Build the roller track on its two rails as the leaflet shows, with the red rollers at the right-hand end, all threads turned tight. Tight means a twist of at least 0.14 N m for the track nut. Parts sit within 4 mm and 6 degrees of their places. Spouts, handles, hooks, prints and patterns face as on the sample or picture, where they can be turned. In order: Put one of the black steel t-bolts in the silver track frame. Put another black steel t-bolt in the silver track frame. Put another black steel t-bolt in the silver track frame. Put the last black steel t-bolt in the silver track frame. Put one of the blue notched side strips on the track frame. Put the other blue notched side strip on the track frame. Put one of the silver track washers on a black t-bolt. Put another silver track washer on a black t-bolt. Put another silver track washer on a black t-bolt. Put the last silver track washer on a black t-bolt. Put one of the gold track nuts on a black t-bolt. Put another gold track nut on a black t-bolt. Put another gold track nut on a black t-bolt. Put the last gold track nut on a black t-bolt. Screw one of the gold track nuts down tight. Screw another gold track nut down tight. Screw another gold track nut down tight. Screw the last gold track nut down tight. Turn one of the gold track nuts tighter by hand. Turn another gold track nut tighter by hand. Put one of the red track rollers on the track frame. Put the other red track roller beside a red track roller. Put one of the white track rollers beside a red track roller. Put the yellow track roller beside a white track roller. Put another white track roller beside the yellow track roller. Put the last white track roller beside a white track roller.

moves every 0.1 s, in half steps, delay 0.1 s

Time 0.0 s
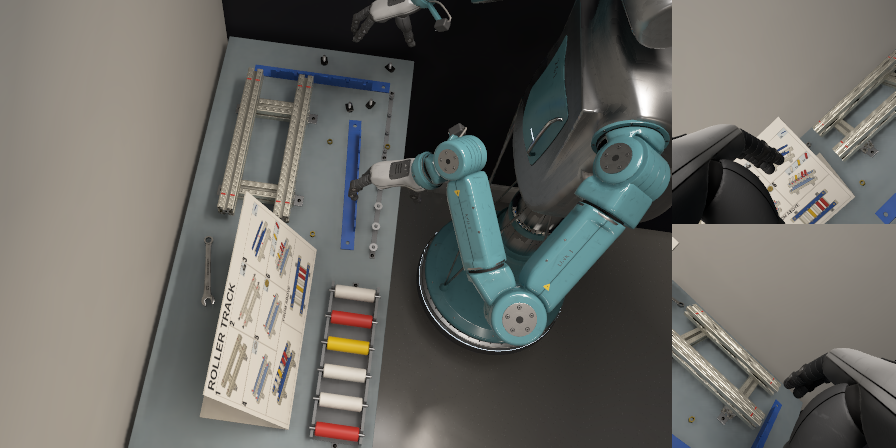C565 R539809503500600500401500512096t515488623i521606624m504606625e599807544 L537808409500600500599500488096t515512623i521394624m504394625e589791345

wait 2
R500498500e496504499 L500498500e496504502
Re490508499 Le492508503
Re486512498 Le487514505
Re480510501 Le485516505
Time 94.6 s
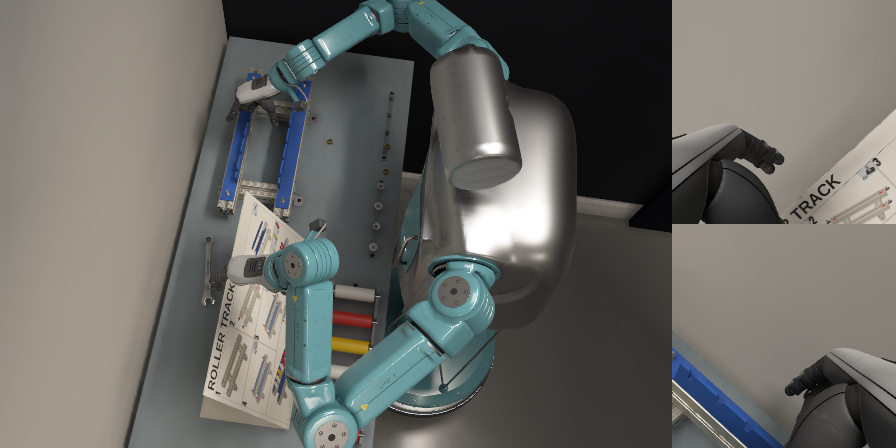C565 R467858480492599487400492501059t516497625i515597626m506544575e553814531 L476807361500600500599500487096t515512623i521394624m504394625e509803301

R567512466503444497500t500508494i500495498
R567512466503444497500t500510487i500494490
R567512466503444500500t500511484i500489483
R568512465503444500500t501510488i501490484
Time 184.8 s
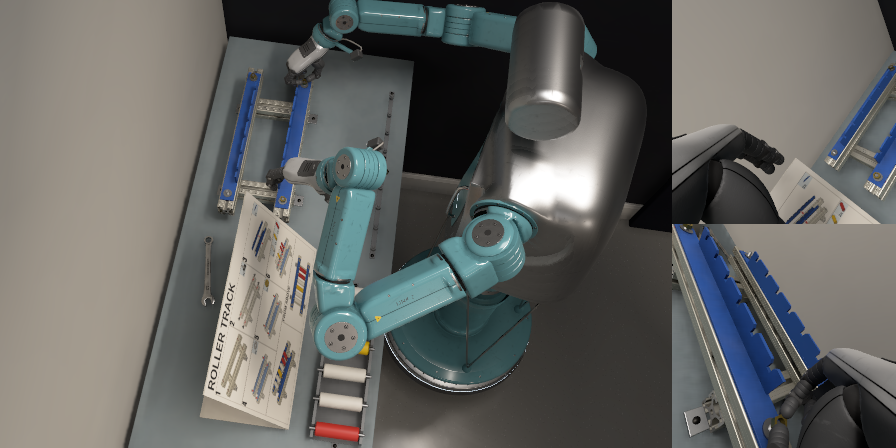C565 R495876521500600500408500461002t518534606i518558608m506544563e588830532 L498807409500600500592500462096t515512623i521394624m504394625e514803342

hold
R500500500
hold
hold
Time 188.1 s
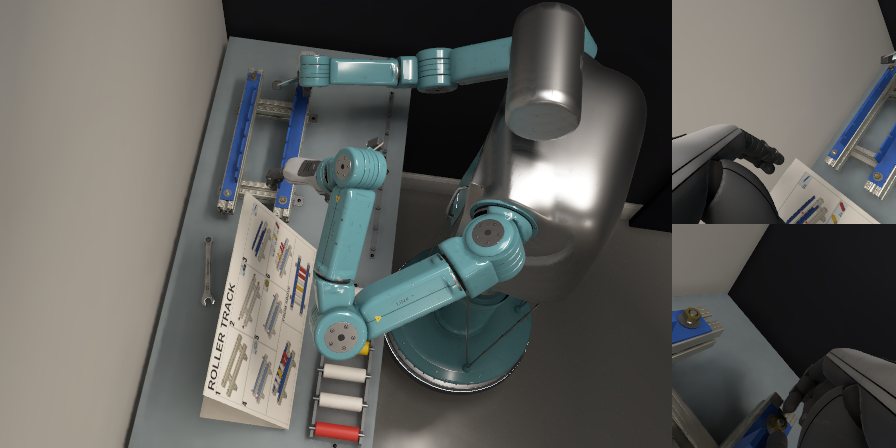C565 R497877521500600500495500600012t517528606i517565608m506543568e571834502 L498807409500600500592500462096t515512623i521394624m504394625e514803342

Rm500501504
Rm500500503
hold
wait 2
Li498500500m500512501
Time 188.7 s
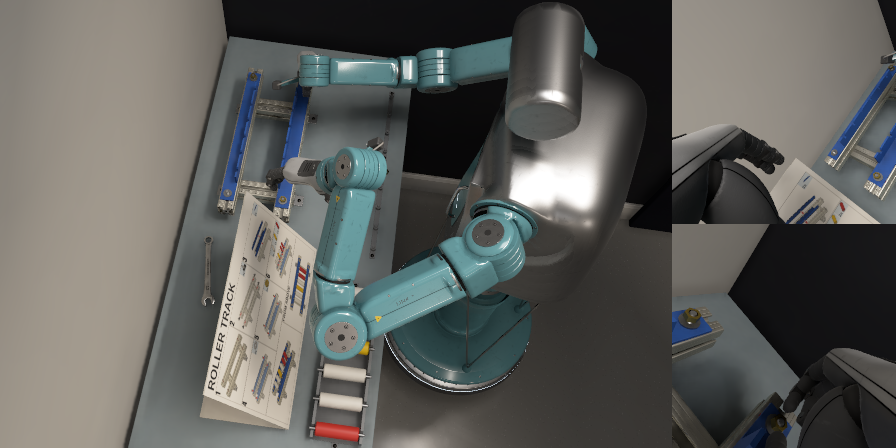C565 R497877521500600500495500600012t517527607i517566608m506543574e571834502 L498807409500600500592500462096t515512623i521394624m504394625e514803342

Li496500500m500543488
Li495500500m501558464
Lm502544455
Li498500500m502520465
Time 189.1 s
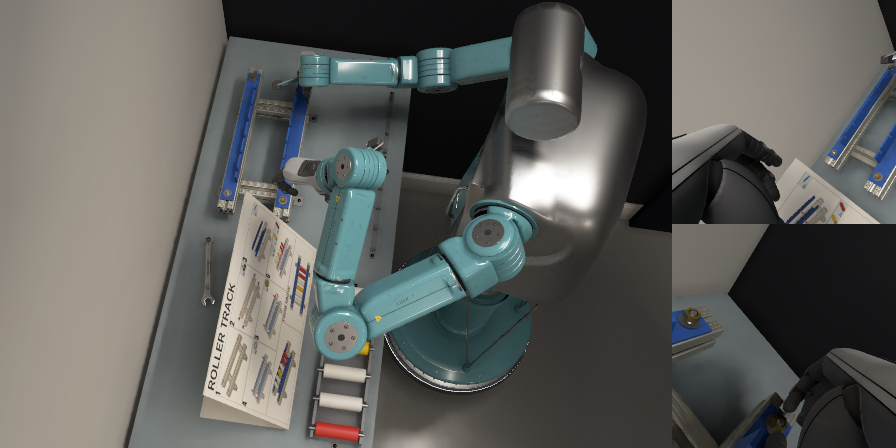C565 R497877521500600500495500600012t517527607i517566608m506543574e571834502 L498807409500600500592500462076t515512623i517395624m505446602e514803342

Lm501505485
Lm500502493
Lm500500495
R500492500 L502508507t500495501i500505501e499498501
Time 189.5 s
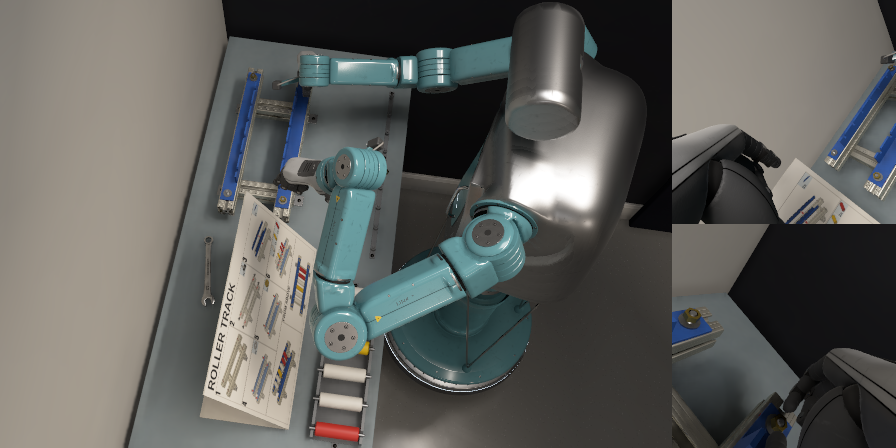C565 R497877521500600500495500600012t517527607i517566608m506543574e571834502 L498807409500600500592500462071t515512623i516395624m506457577e514803342

R500476500 L505522524t500490501i500510501e496492502
R499458501 L509542546500502500500t500488501i500511501e493488507
R499446501 L515560566t500489499i500513495e488488522
R500444500 L520574579500502500500t500489494i500513488e484490535
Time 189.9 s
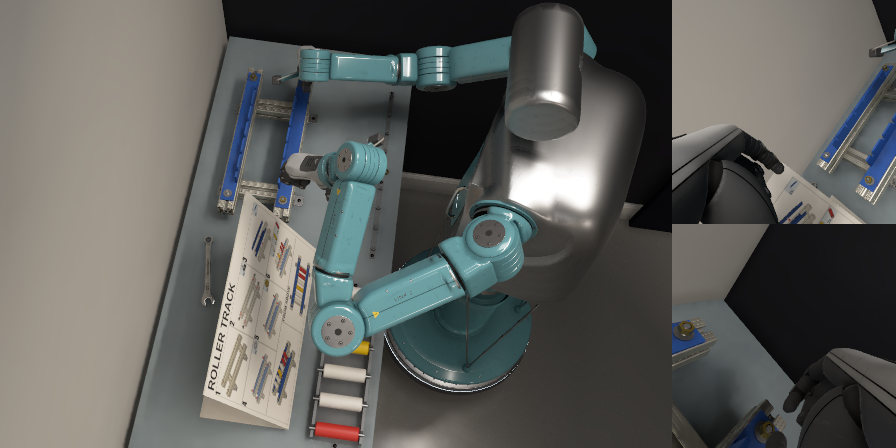C565 R496871521500600500495500600012t517527607i517566608m506543574e571833503 L500814416500600500592500461055t515501624i516406625m506456574e513802342

R500454500 L523582584500504500500t500488486i500514483e482496549
R500468500 L529586584t500489484i500511487e485518563
L533588582503502500500t501490488i501510494e491542571
L540588578503504500500t501488494i501510499
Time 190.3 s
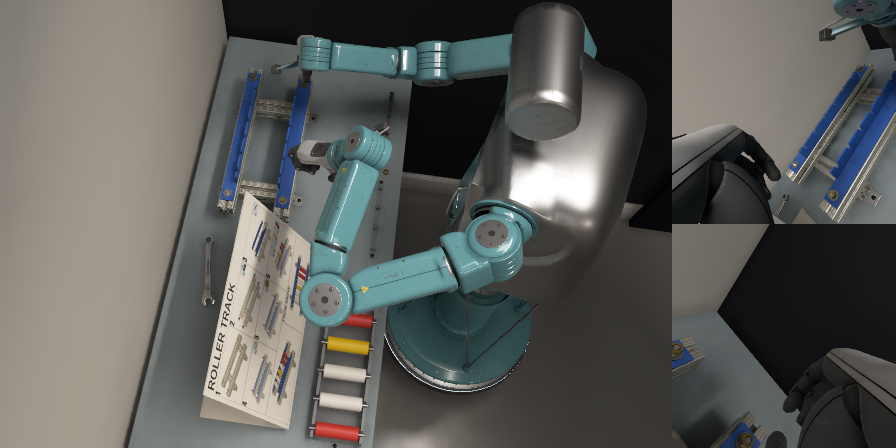C565 R496862521500600500495500600012t517527607i517566608m506543574e569831504 L505831433500600499591499459031t516486610i516424608m506456574e510802353

L547590573t501490498i501505500
L552590567t501491499i501505500
L559590560500504500500t500500499i501503499
L564590554t499505500i500502500
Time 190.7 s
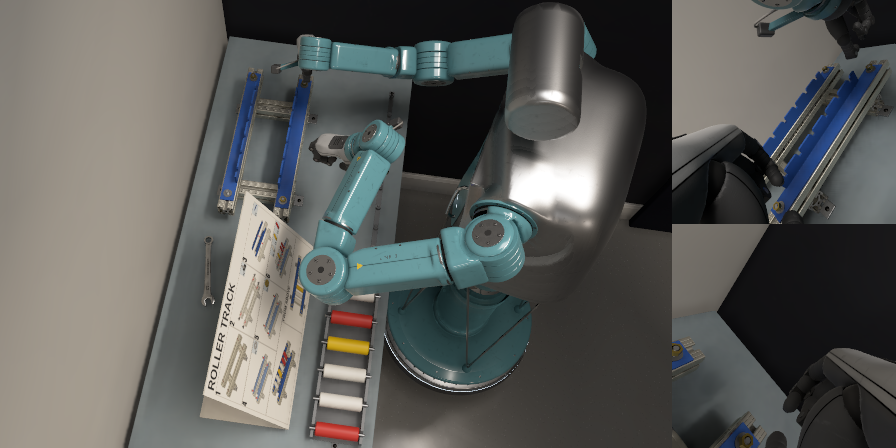C565 R496862521500600500495500600012t517527607i517566608m506543574e569830504 L515851449500600500591500458015t517474606i517432608m506456574e511814369

L571588550t500501500i500501500e529552557
L577586544501502501500t501497500e535550554
L581586537501504501500t501496500e540552548
L580584531t500498499i500503499e546552545
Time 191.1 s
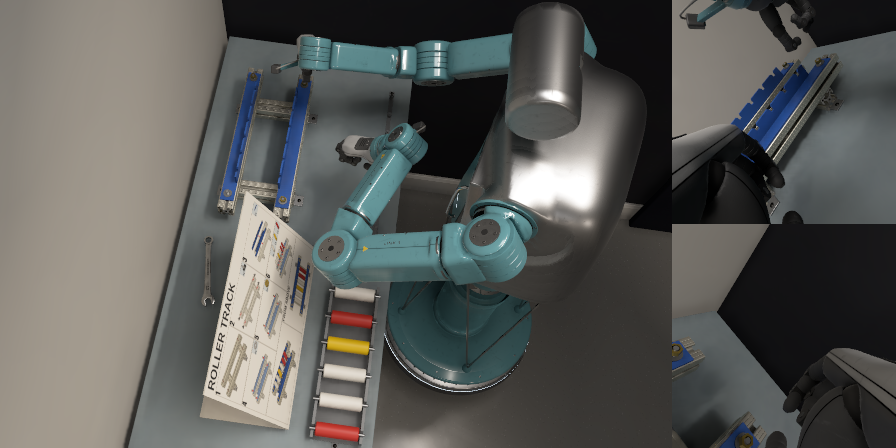C565 R496862521500600500495500600012t517527607i517566608m506543574e569830504 L530870459500600500590500456015t517475606i518433608m506456574e517826382

L580580528501504499500t500493498i501508497m500500498e552556538
L570568524t499500500i500501500m500501500e552550529
L556552516t500499501i499498501m500500501
L534532510t500501501i499496502
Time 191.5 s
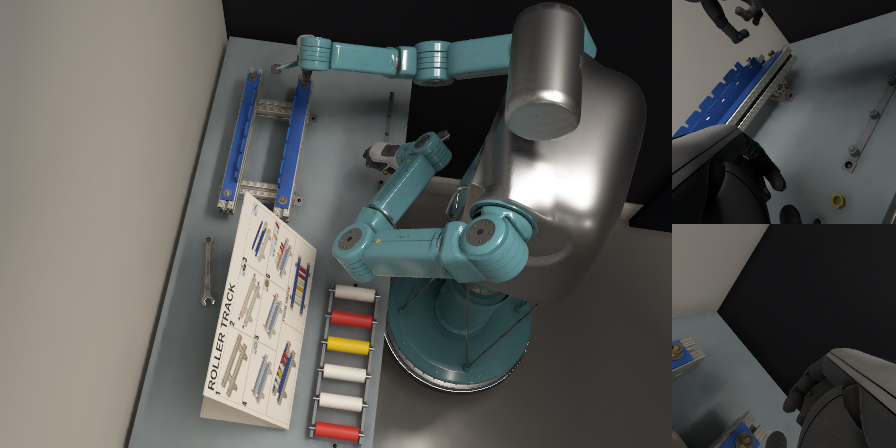C565 R496862521500600500495500600012t517527607i517566608m506543574e569831504 L546886465500600500589500454009t517472606i518437607m506457573e527837390

R500500500 L516516504
Li500499500
L500500500
hold
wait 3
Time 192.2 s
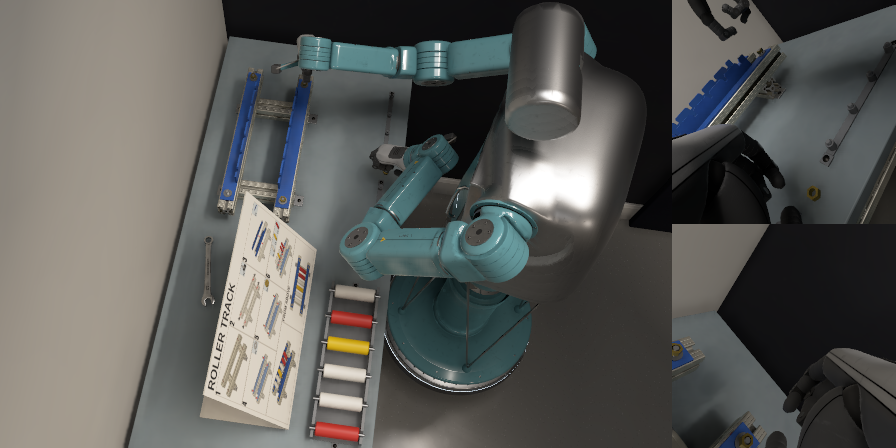C565 R496862521500600500495500600012t517527607i517566608m506543574e569830504 L549889466500600500589500454011t517472606i518434608m506456574e531840392

L497500500
hold
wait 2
L495516514500512500500
L490532526499522501500
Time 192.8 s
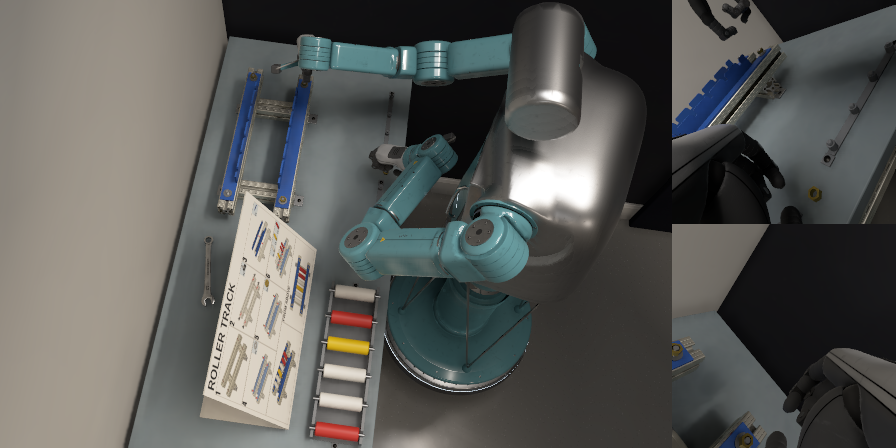C565 R496862521500600500495500600012t517527607i517566608m506543574e569830504 L549889466500600500589500454011t517472606i518434608m506456574e531840392

L491538522499518501500
L498534511500510500500
L500532503
L500530500
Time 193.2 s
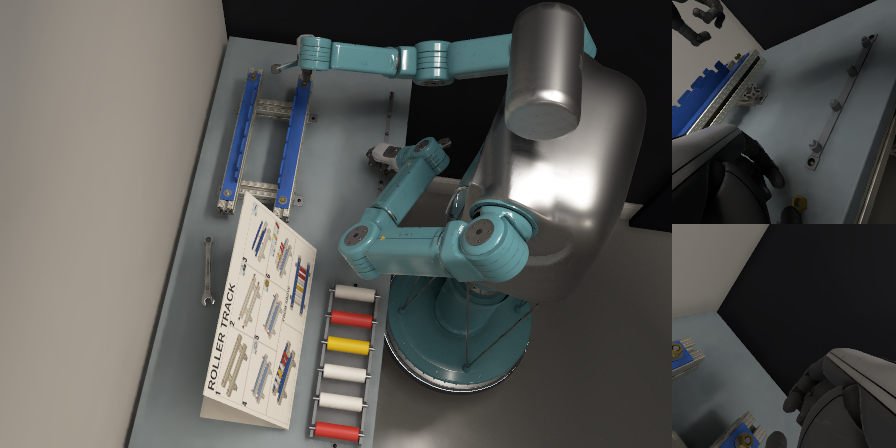C565 R496862521500600500495500600012t517527607i517566608m506543574e569830504 L547896470500600499582500443011t517472606i518434608m506456574e531839393

L500518500
L500506500
hold
hold
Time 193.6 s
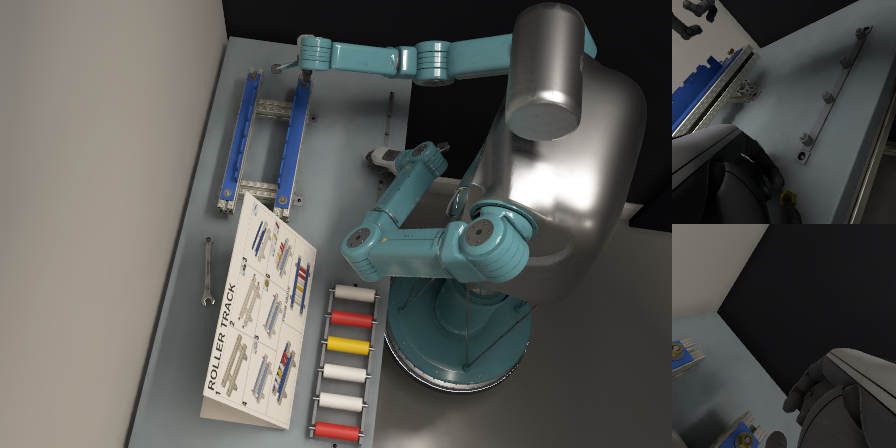C565 R497862521500600500495500600012t517527607i517566608m506543574e569830504 L547899470500600500582500443011t517472606i518435607m506456574e532841392

Lt500495500i500504501
hold
hold
Li500504501
Li500504501
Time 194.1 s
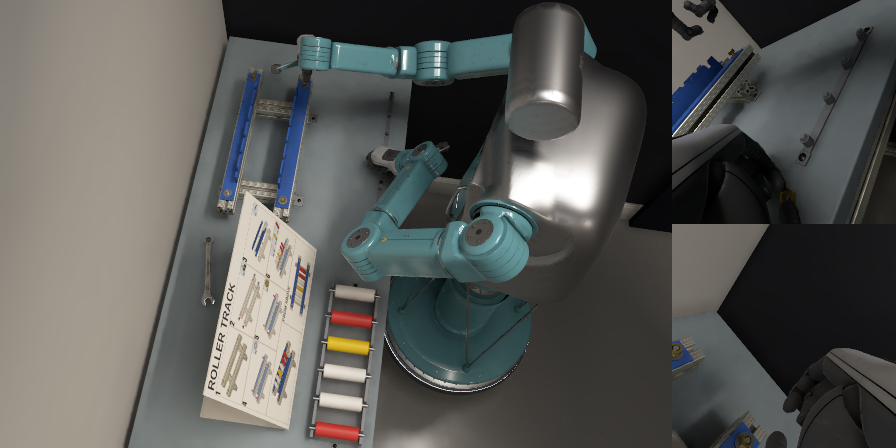C565 R496862521500600500495500600012t517527607i517566608m506543574e569830504 L547899470499600500582500443005t517467606i518438607m506456574e532841392

Lt500499501i500504501
Lt501498500i501504500
Lt501501500i500501500
Lt501499499i500502499m500500499
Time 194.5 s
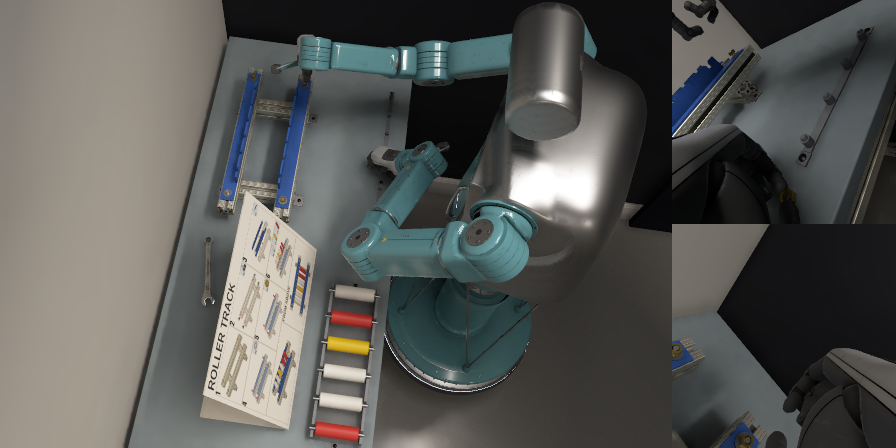C565 R496862521500600500495500600012t517527607i517566608m506543574e569830504 L547899470499600500582501443002t517466606i518441607m506456574e532841392

Lt500497498i500503498m500500497
L503504497t501495498i501504499e497496503
L501500499i501505499m500500497
L501494499m500500497
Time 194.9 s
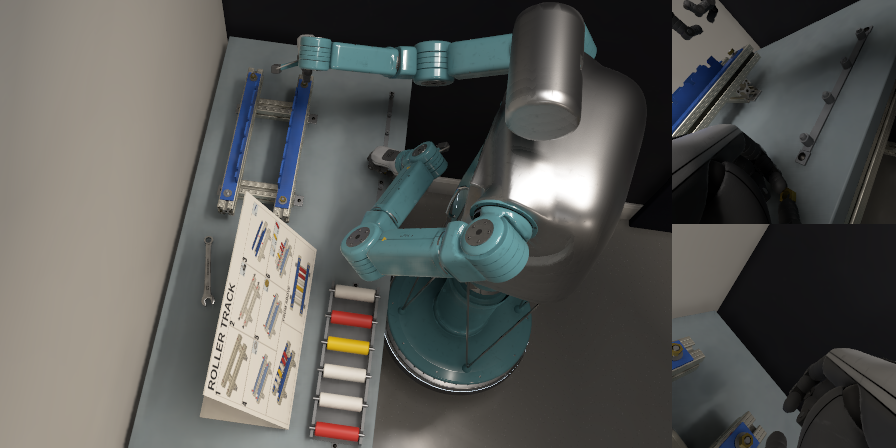C565 R497862521500600500495500600012t517527607i517566608m506543574e569830504 L547899470500600500582500443001t518466605i519442607m506456572e532840392

L503488500t500495498m500500497
L493476499500498500500i501505498m500500497
L477464492500494500500t500494498m500500497
L451454485500484500500
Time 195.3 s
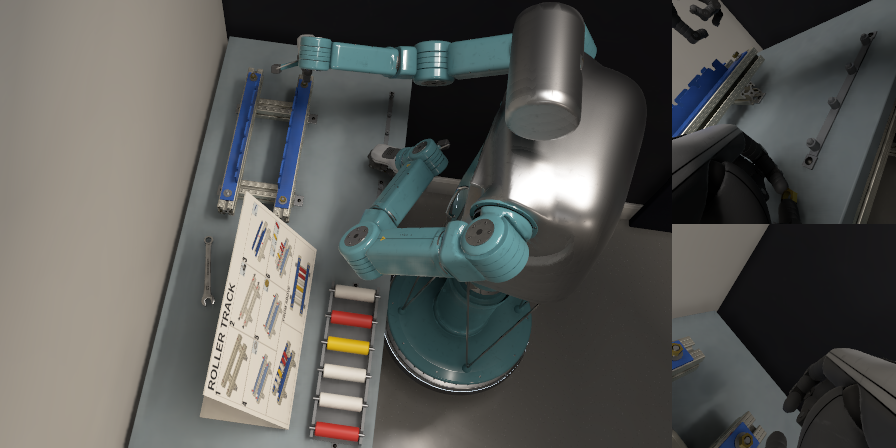C565 R497862521500600500495500600012t517527607i517566608m506543574e569830504 L546896470500600500583500444001t518465606i519442608m506456568e531839393

L420450477500474500500i500506497m500500497e465474476
L400448470500468500500e461468469
L391446467500466500500i501506497m500500497e463466466
L391446467500466500500e468468470
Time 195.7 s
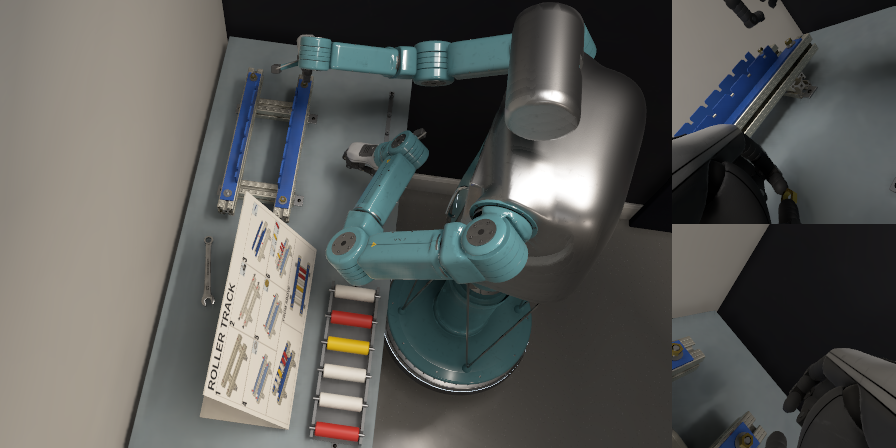C565 R496862521500600500495500600012t517527607i517566608m506543574e569831504 L531886465500600500591500458001t518465606i518442608m506456565e524834387

L391448467500466500500e471468473
L391448467500466500500e472466477
L390446466499464501500e475464483
L390448466499464501500e478466488
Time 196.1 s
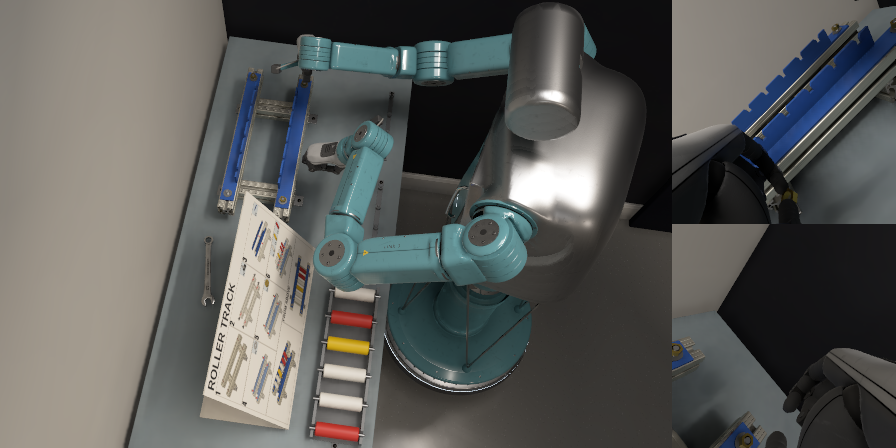C565 R496862521500600500495500600012t517527607i517566608m506543574e569831504 L505873457500600500599500485001t518465606i519442608m506456563e518827381

L388452467500464500500e478466491
L387464466500464500500e483470495
L383484465499464501500e489476503
L385502465499464501500e493482510
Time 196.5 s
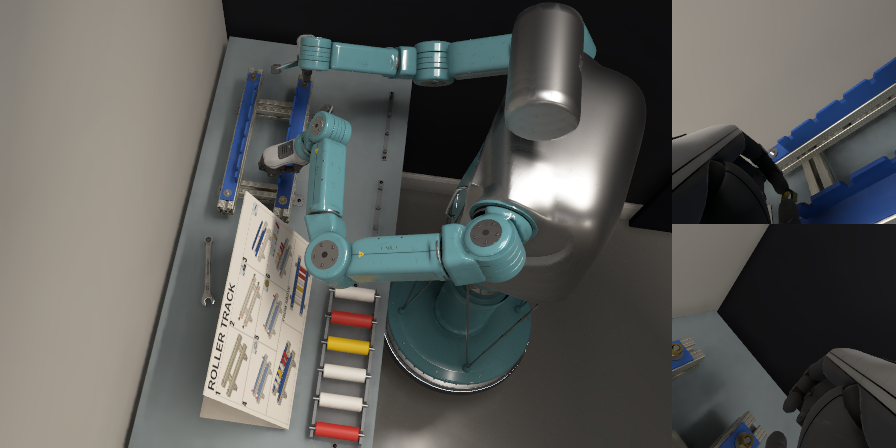C565 R496862521500600500495500600012t517527607i517566608m506543574e569831504 L481864449501600500599499513001t518465606i519442608m506456563e513820379

L391512467500466500500e495486520
L408522472501472501500e499490524
L433528481500480503500e504496525
L461524489500488503500
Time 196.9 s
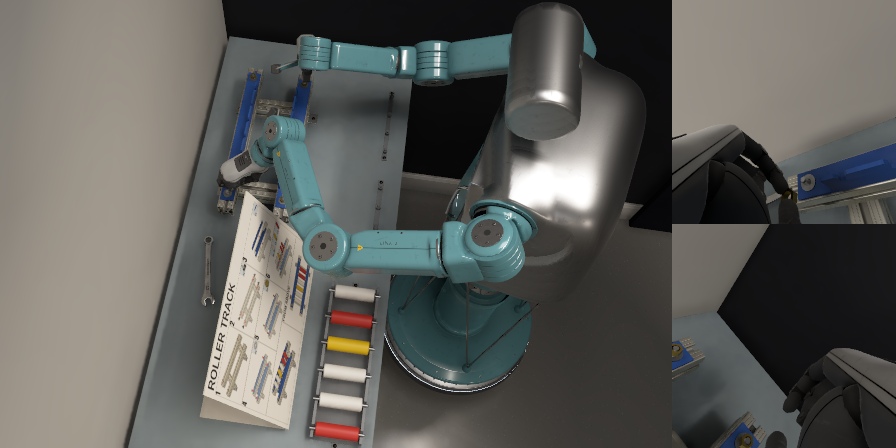C565 R496862521500600500495500600012t517527607i517566608m506543574e569830504 L460868442501600500594499535001t518465606i519442608m506456563e512817383

L486514498
hold
hold
hold
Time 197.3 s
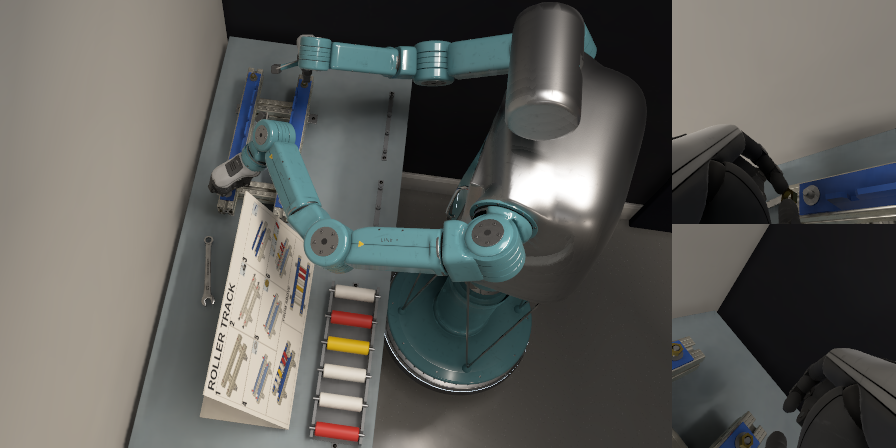C565 R496862521500600500495500600012t517527607i517566608m506543574e569830504 L457870441500600500592500538001t518465606i519442608m506456563e513817385

hold
L487510502
L475518504
L480522504
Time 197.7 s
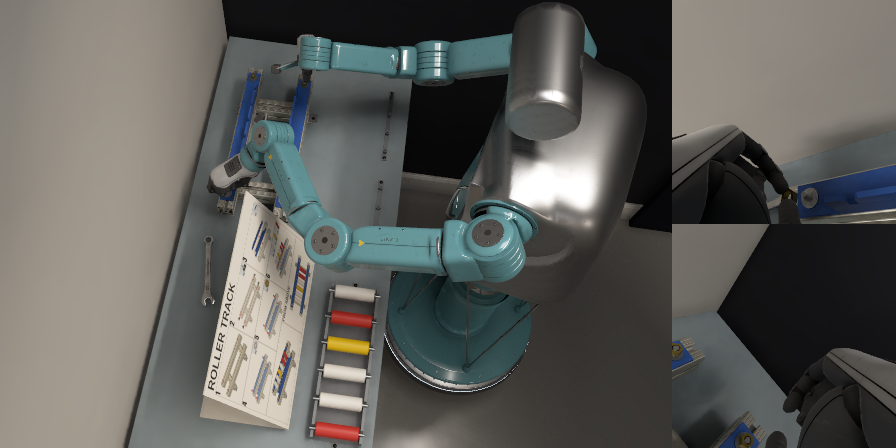C565 R497862521500600500495500600012t517527607i517566608m506543574e569830504 L455871441500600500592500538001t518465606i519442608m506456563e513817386

L492522500
L500518500
L500510500
L500506500
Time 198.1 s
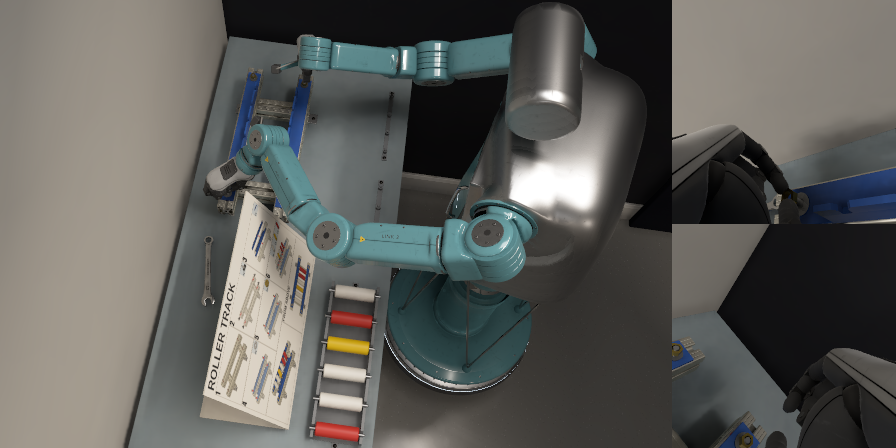C565 R496862521500600500495500600012t517527607i517566608m506543574e569830504 L453875442500600500592500538001t518465606i519442608m506456563e514818388

hold
L500502500
hold
L500502500
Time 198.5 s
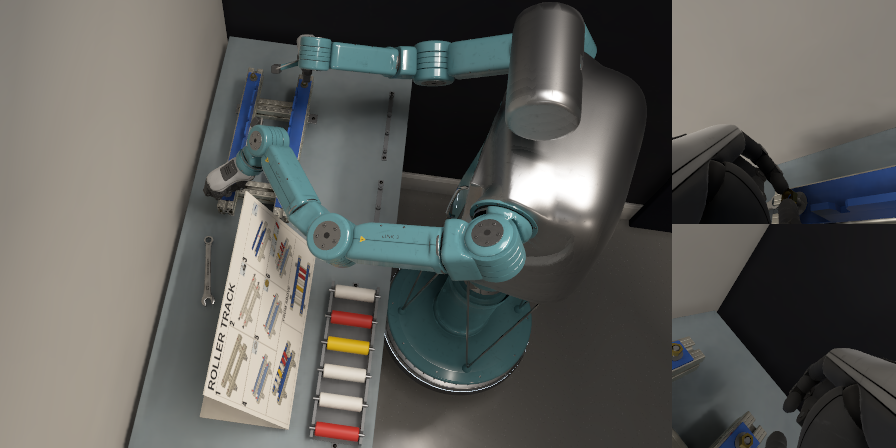C565 R496862521500600500495500600012t517527607i517566608m506543574e569830504 L453876442500600500592500538001t518465606i519442608m506456563e514818389

hold
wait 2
L500504500
L500506500500504500500
L499506499500532500500
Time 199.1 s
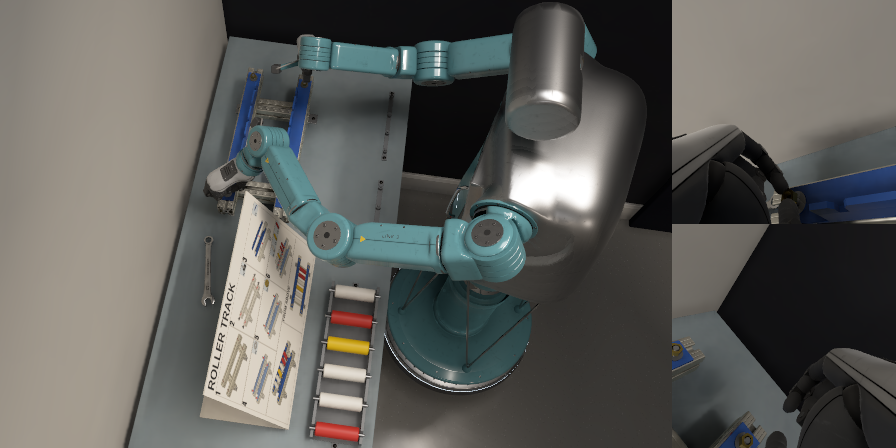C565 R496862521500600500495500600012t517527607i517566608m506543574e569830504 L453877442500600500593500538001t518465606i519442608m506456563e514818389

L497504500500560500500
L497502500500574500500
L497500500500572500500e488490437
L497500500500546500500
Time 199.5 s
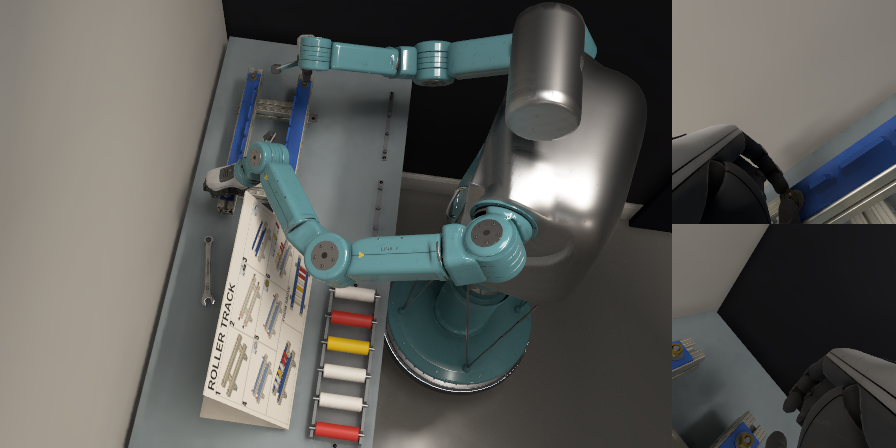C565 R496862521500600500495500600012t517527607i517566608m506543574e569830504 L452877442500600500600500496001t518465606i519442608m506456563e513819379

hold
hold
hold
Lt500497499i500503498m500499500
Lt500499500i500501500m500499500
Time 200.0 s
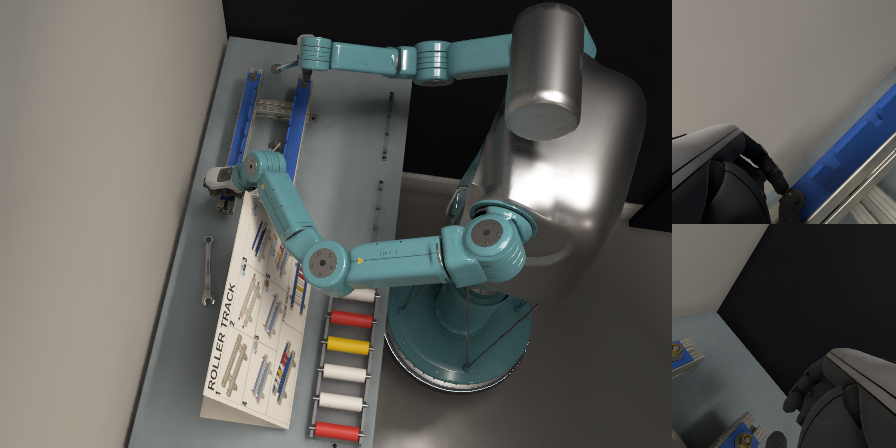C565 R496862521500600500495500600012t517527607i517566608m506543574e569831504 L452877442500600500598500483001t518465606i519442608m506456563e512818374

Lt500501500i500499500m500501500
L500500500500502500500t500502500i500498500m500501500
Lt500503500i500497500
Lt500503501i500497500
Lt500506501i499494500m500500504
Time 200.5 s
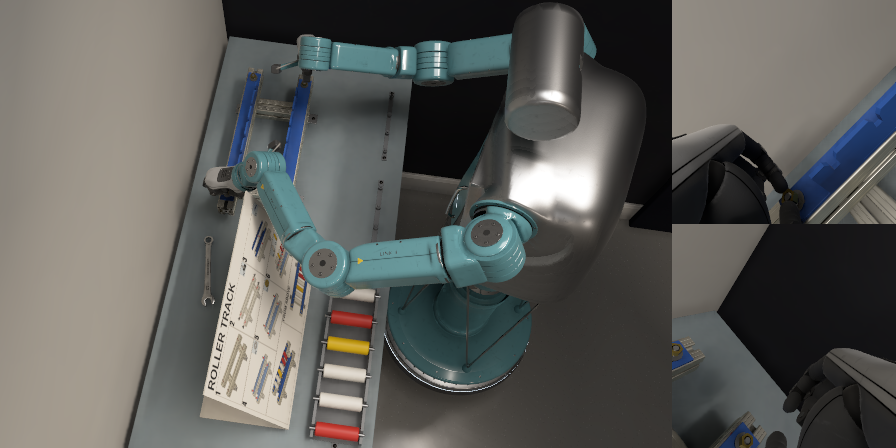C565 R496862521500600500495500600012t517527607i517566608m506543574e569831504 L452877442500600500598500482004t518468607i518440608m506456563e512818374

Lt500503500m500500506
Lt500502499m500500506
Lm500500506
Lm500500505
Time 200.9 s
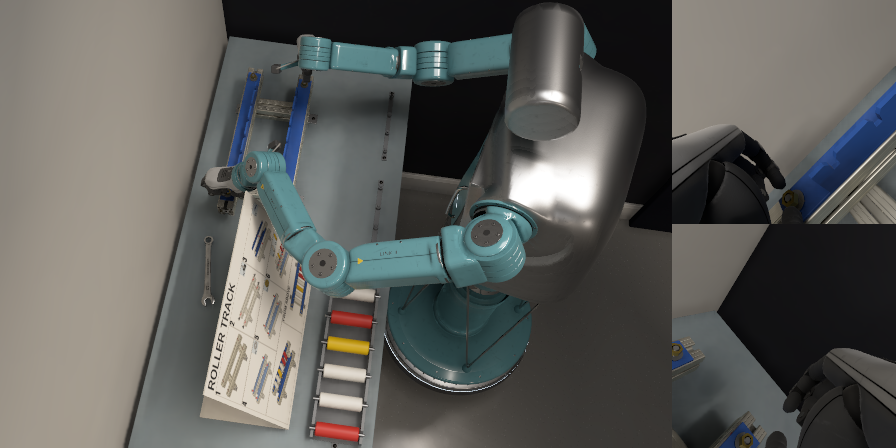C565 R496862521500600500495500600012t517527607i517566608m506543574e569831504 L452877442500600500598500482011t518472607i518434608m506457568e512818374

Lm500500504
hold
hold
L508478500500498500500
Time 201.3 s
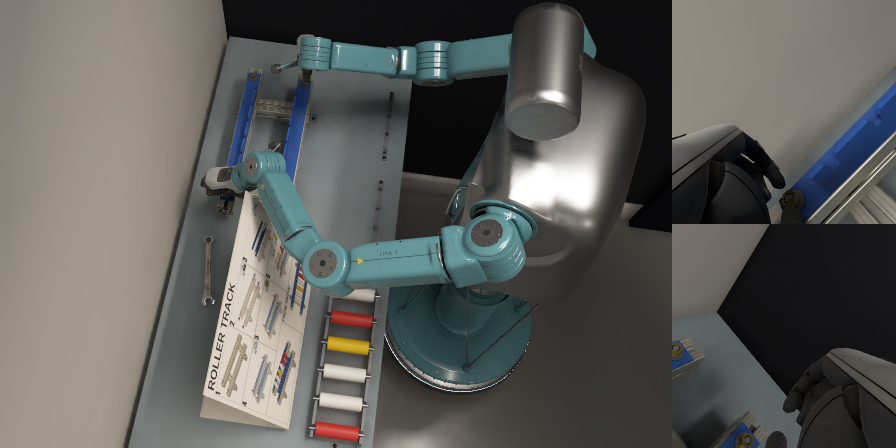C565 R496862521500600500495500600012t517527607i517566608m506543574e569831504 L452877442500600500598500482012t518472606i517434608m506457574e512818374

L523456496
L553446492500494500500
L584448488500492500500
L604450488500490500500
